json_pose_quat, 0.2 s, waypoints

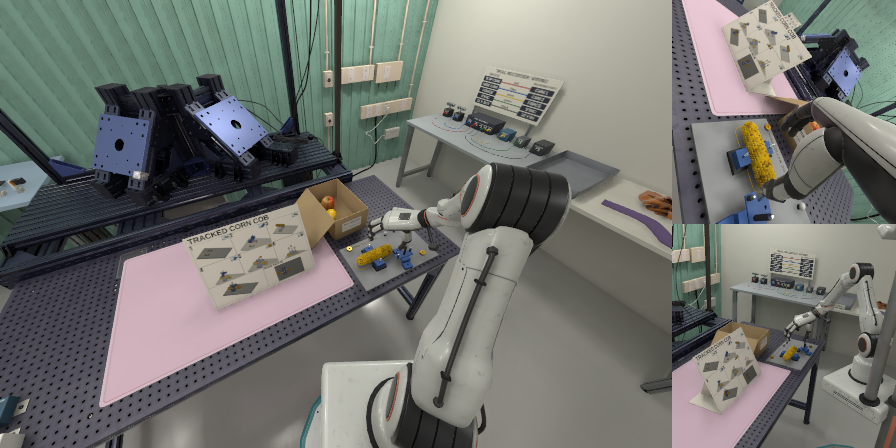R 623 -72 146, 21 8 -98, 39 91 16, 103, tips 21 4 177, 34 129 178, 9 129 178, -14 58 94, -30 56 85. Base. Camera 23 154 848, 71 -2 -70, -3 -100 0
{"arm": {"position": [0.623, -0.072, 0.146], "rotation": [0.092, 0.208, 0.972, 0.063], "gripper": 0.103, "thumb": [0.021, 0.004, 0.177], "index": [0.034, 0.129, 0.178], "middle": [0.009, 0.129, 0.178], "ring": [-0.014, 0.058, 0.094], "little": [-0.030, 0.056, 0.085]}, "base": [0.000, 0.000, 0.000]}

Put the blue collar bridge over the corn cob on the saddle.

{"arm": {"position": [0.626, -0.094, 0.146], "rotation": [0.073, 0.135, 0.987, 0.045], "little": [-0.031, 0.056, 0.084]}}
